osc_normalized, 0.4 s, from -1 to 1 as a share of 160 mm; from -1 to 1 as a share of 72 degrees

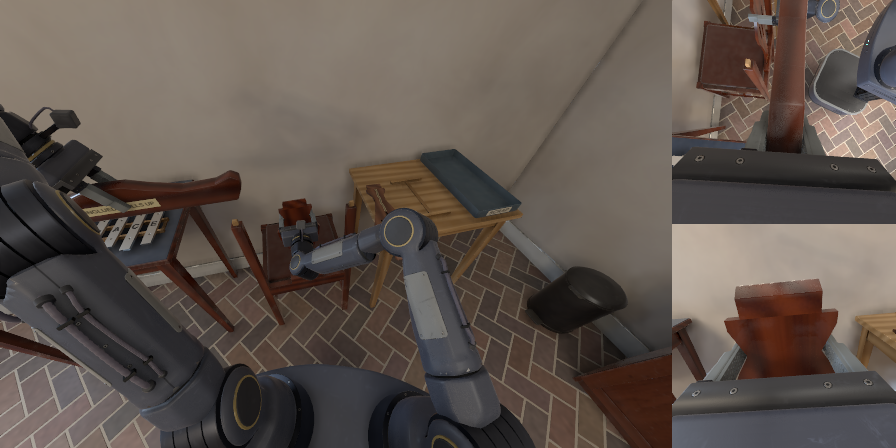R 602 209 142, 94 34 -4, 34 -94 0, 94. L 373 502 378, 16 -43 -89, -94 -35 0, 32. Base. Camera 53 11 694, 68 7 -73, 11 -99 0

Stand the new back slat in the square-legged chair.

[0.001, -0.001, -0.050, 0.000, 0.000, 0.000, -0.53, 0.000, 0.000, 0.000, 0.000, 0.000, 0.000, 0.99, 0.000, 0.000, 0.000]
